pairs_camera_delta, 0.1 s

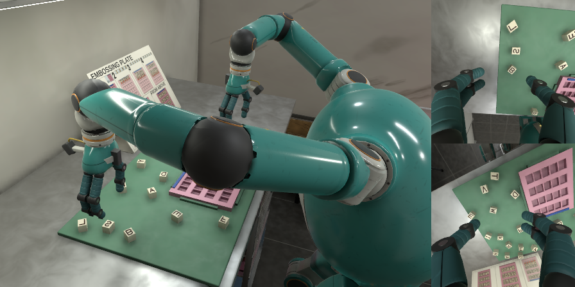R 62 -79 1041, -6 86 51, -62 37 -69, 72, tips 0 -49 146, 12 40 147, -12 40 147. L -235 121 723, -6 86 50, 30 -46 83, 72, tips 0 49 146, 12 -40 147, -12 -40 147. Base. Camera 635, 6 -86 -51

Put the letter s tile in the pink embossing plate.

R: position x=-1 y=+23 z=+30 rotation rx=-0.2 ry=+3.9 rz=+2.3 grip=-18 thumb thumb_x=+0 thumb_y=+9 thumb_z=+0 index index_x=+0 index_y=-12 index_z=+0 middle middle_x=+0 middle_y=-12 middle_z=+0 | L: position x=-9 y=+16 z=+23 rotation rx=+0.4 ry=-0.6 rz=+0.0 grip=-19 thumb thumb_x=+0 thumb_y=-9 thumb_z=+0 index index_x=+0 index_y=+12 index_z=+0 middle middle_x=+0 middle_y=+12 middle_z=+0 | base forward=+0 left=+0 turn_left=+0.0
